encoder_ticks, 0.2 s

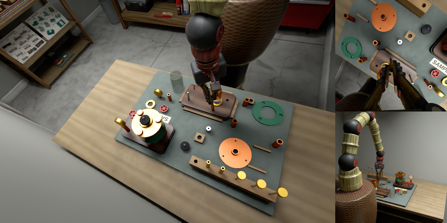R joints -23 21 38 97 11 27 136, 468 214 154, -9 6 -99, 83 -54 -11, 8. Torso joints 414. Base. Camera 753 421 668, -22 -47 -85, -72 67 -19
1785,2282,2484,3156,2177,2357,3595,8,414,0,0,2048

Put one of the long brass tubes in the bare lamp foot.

1745,2262,2491,3188,2070,2300,3732,0,414,0,0,2048
